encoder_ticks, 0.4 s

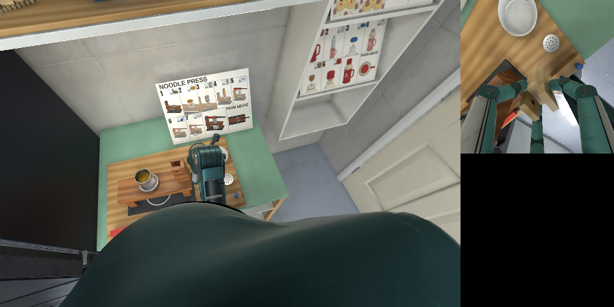R joints 20 1 123 15 -86 160, 412 -91 190, 0 0 -100, -100 -6 0, 41, tips 0 -27 152, 27 16 152, -25 14 152. Torso joints 832. Base. Camera 89 -30 890, 44 -22 -87, -45 -89 0
2275,2056,3446,2217,1072,3871,41,0,-27,152,27,16,152,-25,14,152,832,0,0,2048

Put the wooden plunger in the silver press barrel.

2280,2069,3461,2219,1040,3875,27,0,-2,140,-2,-3,136,3,-2,135,832,0,0,2048
